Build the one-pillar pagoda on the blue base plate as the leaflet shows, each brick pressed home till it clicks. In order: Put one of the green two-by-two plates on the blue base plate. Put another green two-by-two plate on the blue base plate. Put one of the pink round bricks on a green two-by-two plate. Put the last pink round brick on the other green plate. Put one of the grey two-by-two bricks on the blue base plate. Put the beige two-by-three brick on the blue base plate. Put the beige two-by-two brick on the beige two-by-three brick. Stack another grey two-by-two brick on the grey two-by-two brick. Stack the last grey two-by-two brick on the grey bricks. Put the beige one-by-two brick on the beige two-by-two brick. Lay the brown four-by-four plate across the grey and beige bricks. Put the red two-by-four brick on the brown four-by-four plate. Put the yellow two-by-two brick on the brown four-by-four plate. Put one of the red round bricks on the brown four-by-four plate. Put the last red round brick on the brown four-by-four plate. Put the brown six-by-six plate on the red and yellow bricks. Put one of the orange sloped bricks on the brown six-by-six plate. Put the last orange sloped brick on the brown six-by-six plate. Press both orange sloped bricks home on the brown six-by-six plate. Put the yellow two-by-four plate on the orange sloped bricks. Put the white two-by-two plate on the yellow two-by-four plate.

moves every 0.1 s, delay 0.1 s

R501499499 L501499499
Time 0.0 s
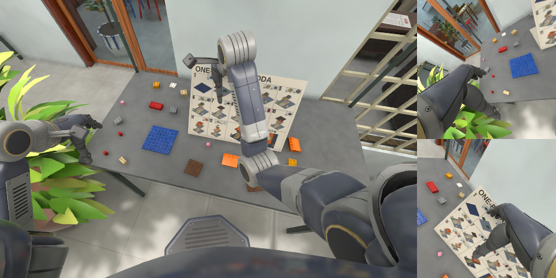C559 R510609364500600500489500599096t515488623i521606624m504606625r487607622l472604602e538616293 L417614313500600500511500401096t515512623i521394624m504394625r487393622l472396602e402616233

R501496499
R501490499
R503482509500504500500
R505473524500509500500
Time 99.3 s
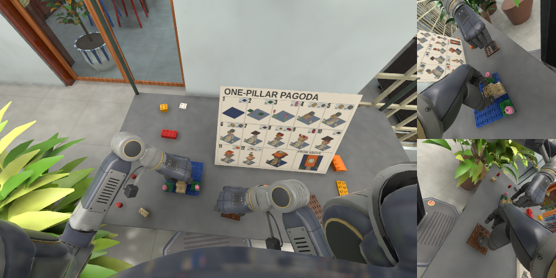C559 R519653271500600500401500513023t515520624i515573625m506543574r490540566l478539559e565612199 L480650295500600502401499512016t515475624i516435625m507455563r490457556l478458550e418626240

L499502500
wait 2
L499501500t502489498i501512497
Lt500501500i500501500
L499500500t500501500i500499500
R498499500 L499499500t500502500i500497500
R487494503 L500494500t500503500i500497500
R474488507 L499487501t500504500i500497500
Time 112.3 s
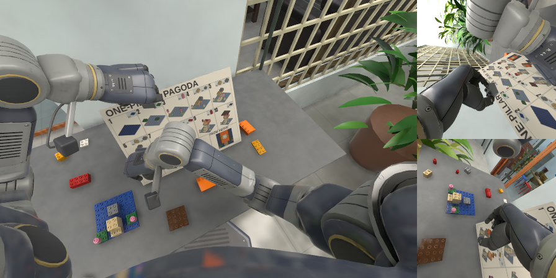C559 R458627288500600499401500513023t515520624i515573625m506543574r490540566l478539559e542626276 L466581325495580560400500492016t515475624i515435625m507455563r490457556l478458551e395594275

B499510556
B499511563
B499512570
B499512575
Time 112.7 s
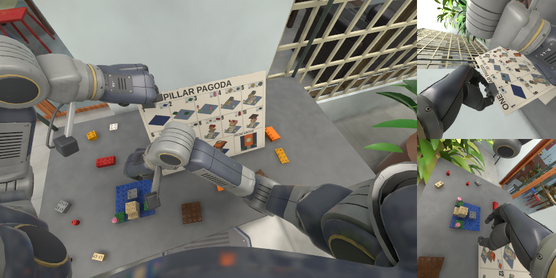C559 R459627288500600499401500513023t515520624i515573625m506543574r490540566l478539559e543626276 L466581325495580560400500492016t515475624i515435625m507455563r490457556l478458551e396594276

B499513577
B498513578
B498513577
B499513575
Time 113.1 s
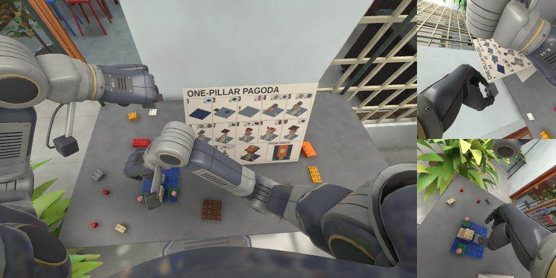C559 R459627288500600499401500513023t515520624i515573625m506543574r490540566l478539559e543626275 L466581324495580560400500492016t515475624i515435625m507455563r490457556l478458551e397594276

B499512571
B499511565
B499510558
B500509550
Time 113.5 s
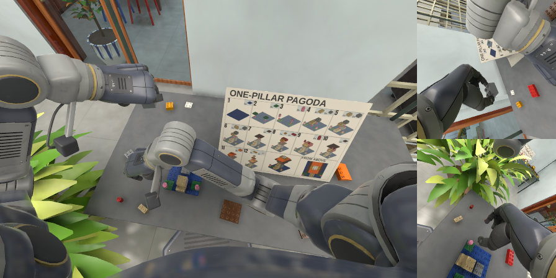C559 R459627289500600499401500513023t515520624i515573625m506543574r490540566l478539559e543626276 L466581325495580560400500492016t515475624i515435625m507455563r490457556l478458551e396594276

B500507541
B500505531
B499503519
B499501508
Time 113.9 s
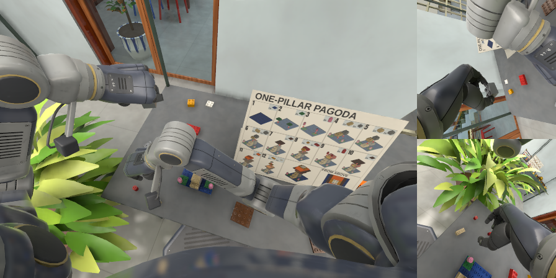C559 R459627289500600499401501513023t515520624i515573625m506543574r490540566l478539559e541626277 L466581325495580560400500492016t515475624i515435625m507455563r490457556l478458551e395594273

hold
hold
hold
hold
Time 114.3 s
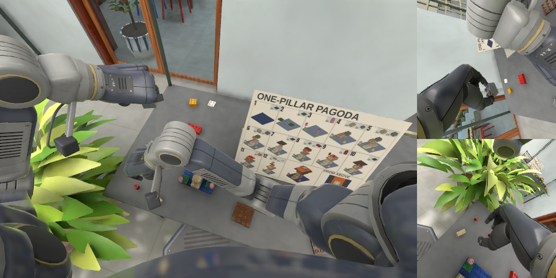C559 R459627289500600499401500513023t515520624i515573625m506543574r490540566l478539559e541626277 L466581325495580560400500492016t515475624i515435625m507455563r490457556l478458551e394594273

hold
hold
hold
R503494501
R506490505
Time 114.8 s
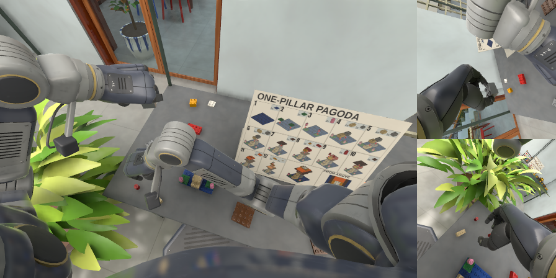C559 R459627289500600499401500513023t515520624i515573625m506543574r490540566l478539559e541626277 L466581325495580560400500492016t515475624i515435625m507455563r490457556l478458551e394594273

R512495513500501500500
R519505520500502500500
R527517527500503500500
R532526533500503500500
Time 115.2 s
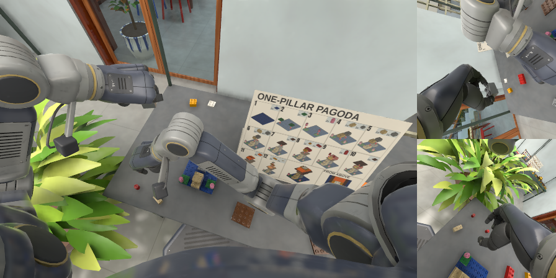C559 R463625294500600499401500514023t515520624i515573625m506543574r490540566l478539559e543626277 L466581325495580560400500492016t515475624i515435625m507455563r490457556l478458551e394594273

R533531536500503500500
R532533537500502500500 L501501499
R530533539 L501510499
R527531542 L501519499
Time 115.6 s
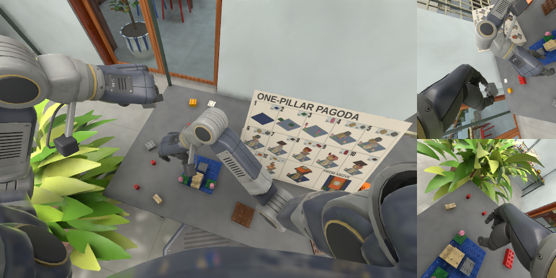C559 R477638310500600499402500518023t515520624i515573625m506543574r490540566l478539559e551630268 L466582325495580560400500492016t515475624i515435625m507455563r490457556l478458551e394594273

R519526547501497500500 L500526499t503477493
R508517550501492500500 L500530499
R490500547501485500500 L500534499
R473482542501480500500 L502538499
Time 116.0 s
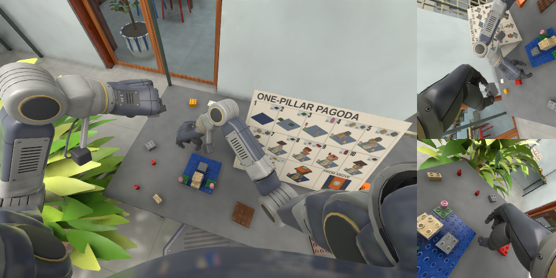C559 R485650330500600499401500513023t515520624i515573625m506543574r490540566l478539559e552628274 L466592325495580560400500492016t516475624i515435625m507455563r490457556l478458551e397604265

R468472539500479500500 L509541496500503500500e519529469
R472469537500479500500 L518542493500507500500e521526470
R483471532501482500500 L527542489500510500500e525524473
R493476526501486501500 L534542485500512500500e526522474
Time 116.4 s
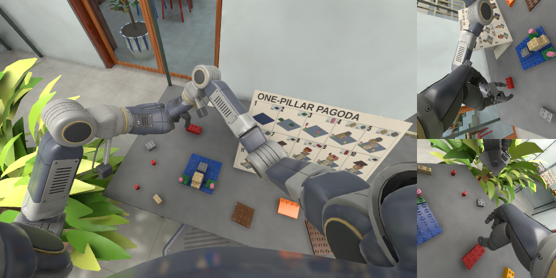C559 R473640348501600499402501482023t515520624i515573625m506543574r490540566l478539559e543611300 L470610323498580560400500497016t516475624i515435625m507455563r490457556l478458551e406617251

R499487514500493501500 L536542482500513500500
R501495504500498500500 L535543481500514500500
L534543480500514500500e511506480
L532542479500513500500
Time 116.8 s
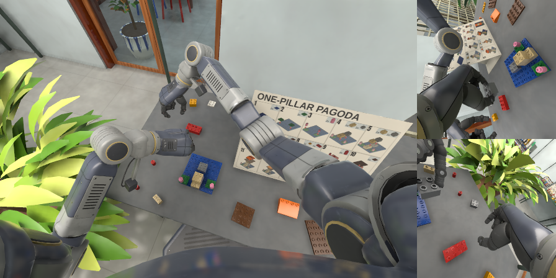C559 R471634355500600499405500469023t515520624i515573625m506543574r490540566l478539559e538601308 L485629317510579560401500516016t516475624i515435625m507455563r490457556l478458551e417625239

L526536481500511500500
L519527484499509500500
L510518490499505500500
L504511496
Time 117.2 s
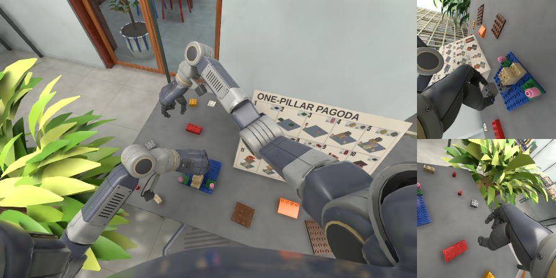C559 R471634355501600499405500469023t515520624i515573625m506543574r490540566l478539559e538601308 L497645309519579558405500532016t516475624i515435625m507455563r490457556l478458551e415624236

L501505499
hold
hold
hold
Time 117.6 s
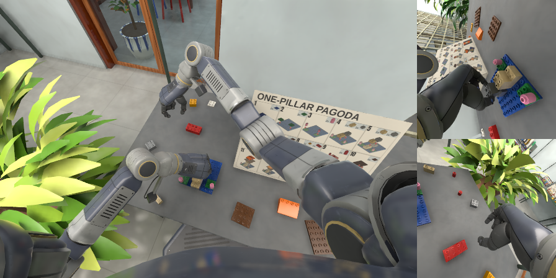C559 R471634355501600499405500469023t515520624i515573625m506543574r490540566l478539559e538601308 L497648308520580557406500533016t516475624i515435625m507455563r490457556l478458551e414624235

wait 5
L500500499
hold
R500499499
hold
hold
hold
L501501499501500501500t501477493
L502502500501500502500
L502502500
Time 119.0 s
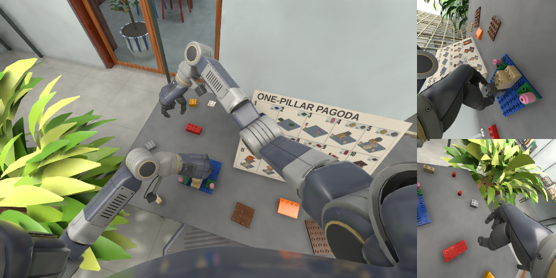C559 R471634355501600499405500469023t515520624i515573625m506543574r490540566l478539559e538601308 L497648308520579557406500533016t516475624i515435625m507455563r490457556l478458551e414624235

L501502499
L501502498
hold
L501500500
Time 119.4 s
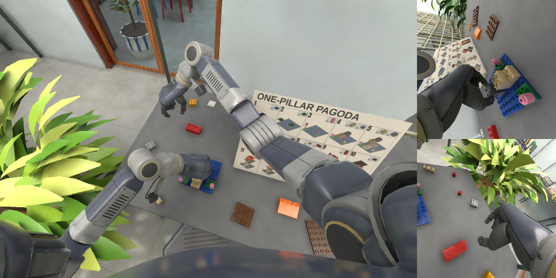C559 R471634355501600499405500469023t515520624i515573625m506543574r490540566l478539559e538601308 L498649309519580558406498533016t515475624i515435625m507455563r490457556l478458551e414624236

L500499501
L499499500
L498500499
L499500497
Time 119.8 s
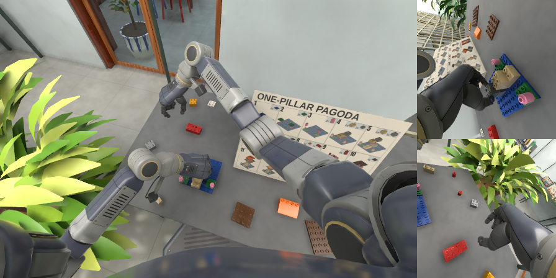C559 R471634355501600499405500469023t515520624i515573625m506543574r490540566l478539559e538601308 L497649309519580558406498533016t515475624i515435625m507455563r490457556l478458551e415624236

L501500496
L503500498
L503500500
L502500501
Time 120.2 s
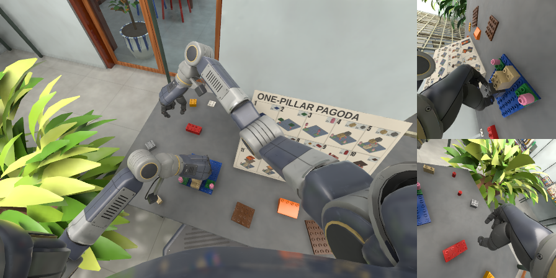C559 R471634355501600499405500469023t515520624i515573625m506543574r490540566l478539559e538601308 L498649308519580558406498533016t515475624i515435625m507455563r490457556l478458551e414624236

L500500501
L499503500
L498506499e499499496
L497508498e499499496
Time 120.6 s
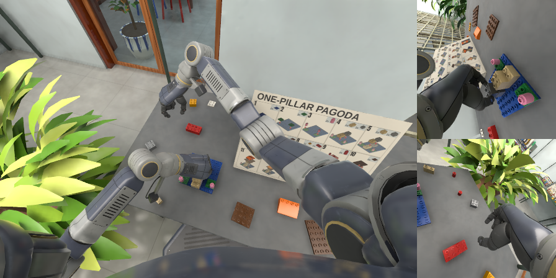C559 R471634355501600499405500469023t515520624i515573625m506543574r490540566l478539559e538601308 L498650309519579558406498534016t515475624i515435625m507455563r490457556l478458551e414624236

L497509499
R500500499 L497509500
Lt505479494
R500499499 L498506499
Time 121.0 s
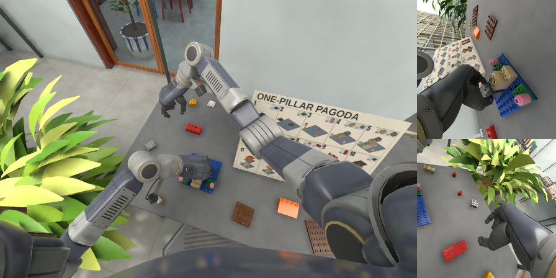C559 R470634355501600499405500469023t515520624i515573625m506543574r490540566l478539559e538601308 L497651309520579558406499533015t513474624i515434625m507455563r490457556l478458551e413624235

L499503499
L500501499
L501500499
hold
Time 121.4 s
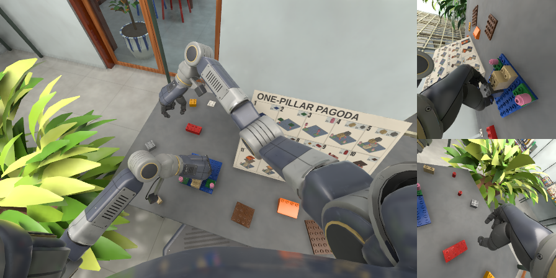C559 R470634355501600499405500469023t515520624i515573625m506543574r490540566l478539559e538601308 L497651309519579558406499533015t514474624i515434625m507455563r490457556l478458551e414624235

L500500499
hold
hold
L500503499t504474492i505526490
L499506499t504471490i505530488
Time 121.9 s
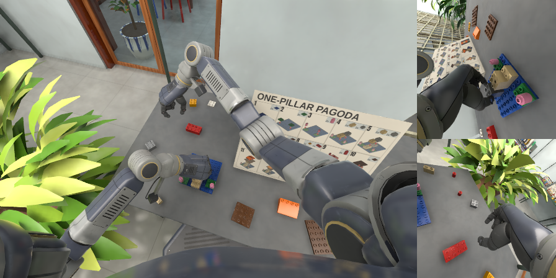C559 R470634355501600499405500469023t515520624i515573625m506543574r490540566l478539559e538601308 L497650309519579558406498534015t515475624i515434625m507455563r490457556l478458551e414624235

L497510499
L496514498t504470489i503530487
L496514498t506471490i502531487
Lt505471490
